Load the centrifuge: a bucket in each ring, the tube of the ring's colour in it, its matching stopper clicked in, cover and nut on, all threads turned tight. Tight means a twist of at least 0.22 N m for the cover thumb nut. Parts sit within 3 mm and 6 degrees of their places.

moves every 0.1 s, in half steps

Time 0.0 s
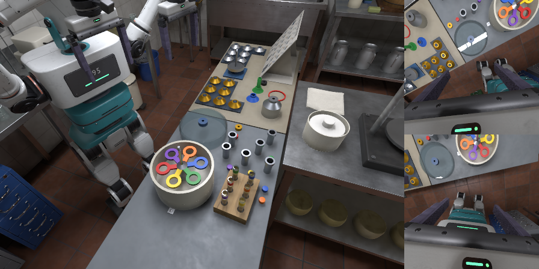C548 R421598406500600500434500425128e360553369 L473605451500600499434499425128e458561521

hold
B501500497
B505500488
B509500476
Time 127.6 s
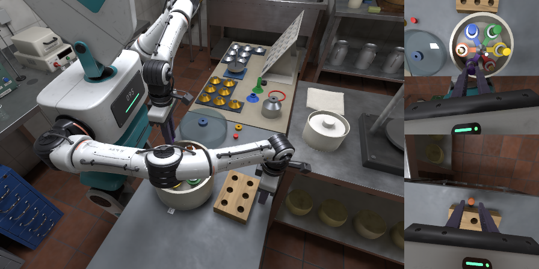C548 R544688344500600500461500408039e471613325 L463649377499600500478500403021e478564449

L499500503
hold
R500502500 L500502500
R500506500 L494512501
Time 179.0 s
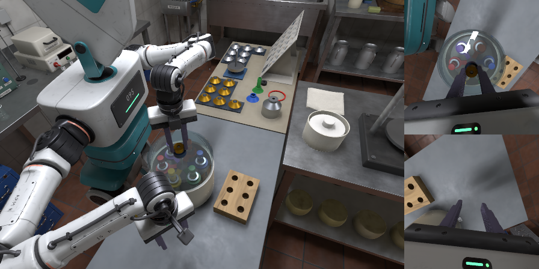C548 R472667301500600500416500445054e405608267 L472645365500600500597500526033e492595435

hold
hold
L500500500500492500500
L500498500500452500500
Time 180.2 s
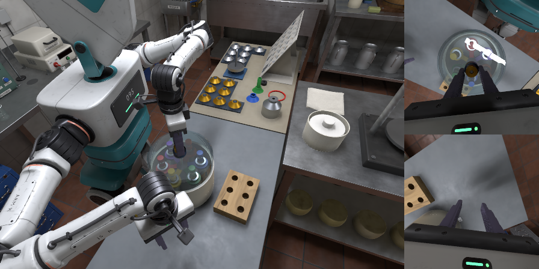C548 R472667301500600500416500445054e405607267 L472645365500600500460500592041e490586438

L500500500500392500500
L500500500500392500500e486472503
L500500500501392502500
L500500500501392502500e483470502
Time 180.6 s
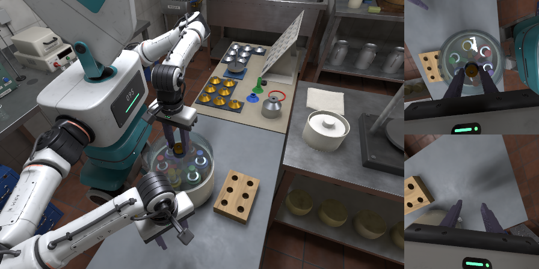C548 R472667301500600500416500445054e405608267 L472645365499600500405499532041e487580439

L500500500502392499500
L498500501502390499500
L498500501500390500500e479468502
L500500500500392500500
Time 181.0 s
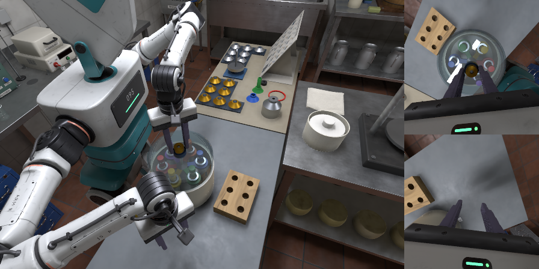C548 R472667301500600500416500445054e405607267 L472645365500600500413500451041e482573439

L500498500500392500500e473468500
L500500500500392500500
L500500500500392500500e470468497
L500500500500392500500
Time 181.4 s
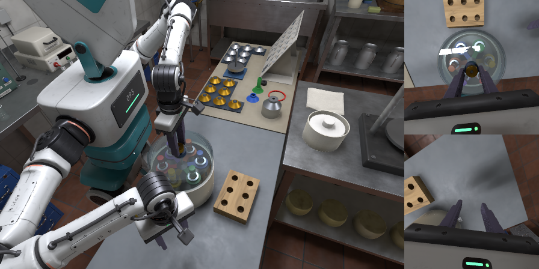C548 R472667301500600500416500445054e405608267 L472645365500600500478500402041e476566439

L500498500500392500500e466468495
L500500500500392500500e473476496
L500500500500392500500e493494499
L500500500500392500500
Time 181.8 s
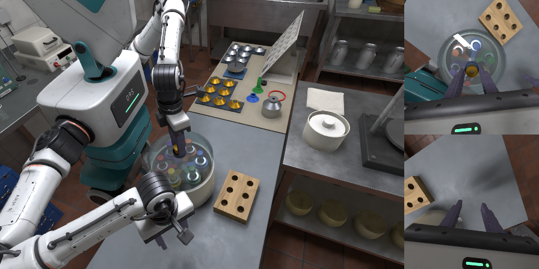C548 R472667301500600500416500445054e405607267 L472645365499600500557500418041e471561438

L502500499500398500500
L500500500500438500500
L500500500500480500500
L500500500
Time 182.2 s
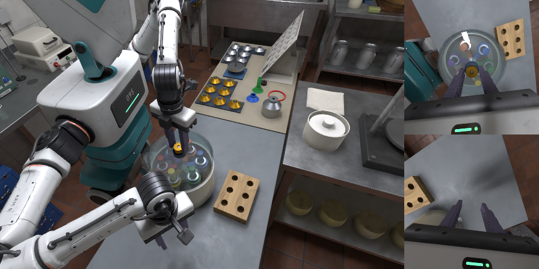C548 R472667301500600500416500445054e405608267 L472645365499600500584500446041e467559437

L500500500500500500479
hold
hold
hold
hold
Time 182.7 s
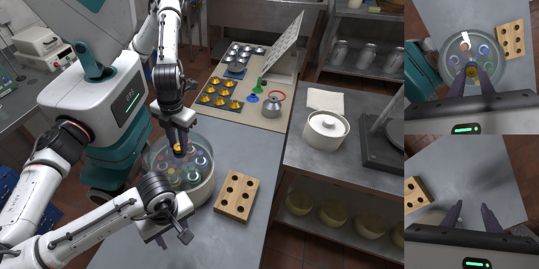C548 R472667301500600500416500445054e405608267 L472645365499600500584500446033e467559437

hold
L500500500500508500500
L500500500500548500500
L500500500500588500500
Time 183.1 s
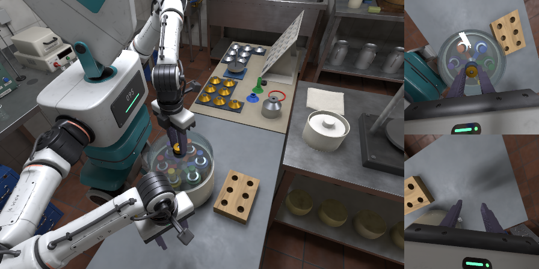C548 R472667301500600500416500445054e405608267 L472645365500600500568500426033e470560438

L500500500500604500500
L500500500498608501500e536532504
L500500500499608503500
L500500500500608500500e530532503
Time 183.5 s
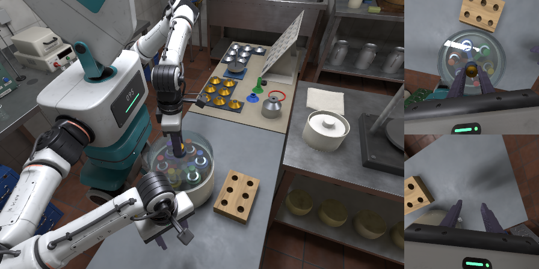C548 R472667301500600500416500445054e405607267 L472645364500600500492500400033e478567439

L500500500500610500500
L498500501501610502500e525532501
L500500500499608503500
L500500500499608503500e521530501
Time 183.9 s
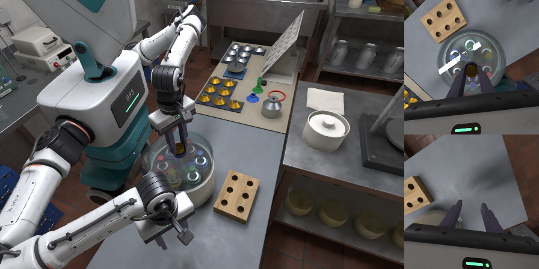C548 R472667301500600500416500445054e405607267 L472645364500600500420500440033e484575439

L500500500498608501500
L500502500498608501500
L501502502498608501500e517528498
L501502502500608500500
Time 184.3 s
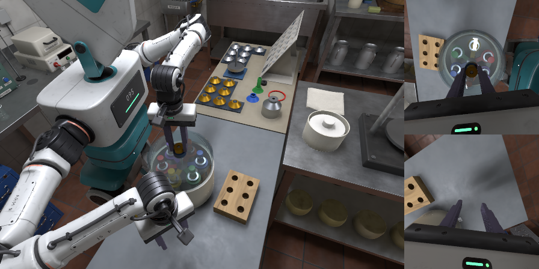C548 R472667301500600500416500445054e405607267 L472645364500600500402500518033e487581438

L501502502501610502500
L501502502501610502500e511526495
L501502502500608500500
L501502502500608500500
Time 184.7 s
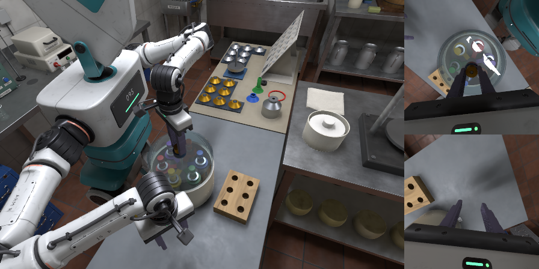C548 R472667301500600500416500445054e405607267 L472646364500600500448500585033e490587437

L501502502501608502500e507522496
L501502502501608502500
L500502500500610500500
L500502500500610500500e506522495
